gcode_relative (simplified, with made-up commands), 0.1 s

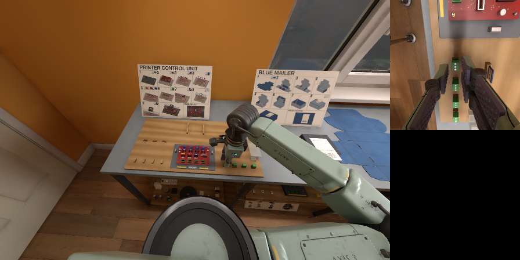R 522 -111 62, 0 1 -100, 100 -1 0, 20. Base. Head 4 48. Camera 235 5 569, 67 5 -74, 7 -100 0

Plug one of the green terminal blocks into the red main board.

G91 G1 X-0.1 Y-0.2 Z-2.6 A-0.2 B0.0 C0.3 S20.0
